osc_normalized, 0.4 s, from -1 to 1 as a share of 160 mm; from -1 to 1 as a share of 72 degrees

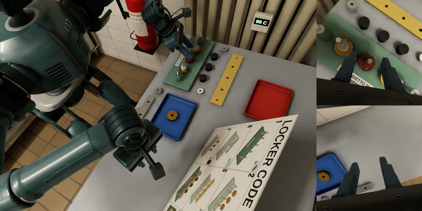R 487 -166 126, 0 1 -100, -25 -97 -1, 38. L 429 281 72, 53 19 -82, 35 -94 0, 45. Base. Camera 650 -254 655, -33 39 -86, 89 44 -14

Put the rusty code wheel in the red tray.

[0.000, 0.000, 0.000, 0.000, 0.000, 0.000, 0.30, -0.007, -0.003, -0.095, 0.000, 0.000, 0.000, 0.19, 0.000, 0.000, 0.000]
